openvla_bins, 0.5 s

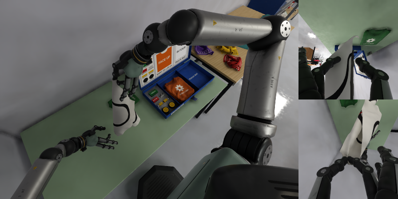R -127 -78 529, -63 39 67, 50 86 -3, 0, tips 0 -9 145, 23 78 145, 0 3 148, -23 77 145. L -262 197 809, 49 -9 86, -67 -67 31, 36, tips 0 27 145, 23 -99 132, 0 -26 147, -23 -98 133. Base. Camera 1053, 3 -52 -85

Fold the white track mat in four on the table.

128 128 128 128 128 128 0 128 128 128 128 128 128 128 128 128 128 128 128 127 130 127 128 129 128 88 128 130 128 128 128 128 128 126 128 128 127 127 128 128 128
